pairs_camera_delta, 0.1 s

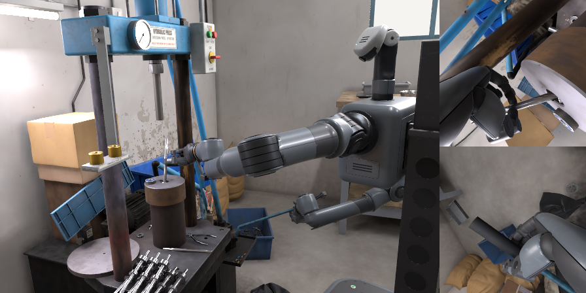R 345 270 1579, -18 -24 96, 23 93 27, 18, tips 17 30 123, 25 64 124, 6 64 124, -14 64 121. L -200 58 1271, -98 15 10, -10 -3 -99, 0, tips 18 -34 108, 25 -53 109, 6 -45 63, -14 -43 56. Base. Camera 1168, -4 -97 -24

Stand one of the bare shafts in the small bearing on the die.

R: position x=+0 y=+0 z=+0 grip=+1 thumb thumb_x=+0 thumb_y=+0 thumb_z=+0 index index_x=+0 index_y=+1 index_z=+1 middle middle_x=+0 middle_y=+0 middle_z=+0 ring ring_x=+0 ring_y=+0 ring_z=+0 | L: position x=+0 y=-1 z=-5 rotation rx=+3.0 ry=-2.9 rz=+0.7 thumb thumb_x=+1 thumb_y=-6 thumb_z=-2 index index_x=-1 index_y=+8 index_z=-6 middle middle_x=+0 middle_y=+0 middle_z=+0 ring ring_x=+0 ring_y=+0 ring_z=+0 | base forward=+0 left=+0 turn_left=+0.0
